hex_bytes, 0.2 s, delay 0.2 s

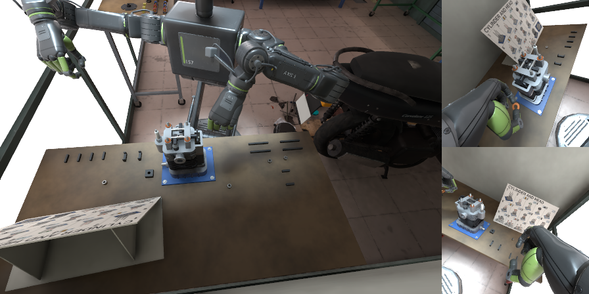R -401 403 526, 25 97 3, 12 0 -99, 15, tips 17 26 107, 17 68 108, 7 43 74, -10 40 66, -21 39 59. L 5 495 419, -8 97 25, 48 -18 86, 4, tips 17 -32 106, 18 -60 108, 6 -43 68, -10 -41 60, -21 -40 54. Base. Camera 1498, 3 83 55, 100 -3 0

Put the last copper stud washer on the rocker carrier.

7FB7FD800800800800D6480080080080080080080080080080080080080080080097C7407727BE84A7AAF94800800800800800800800800800800800800800800800800800800
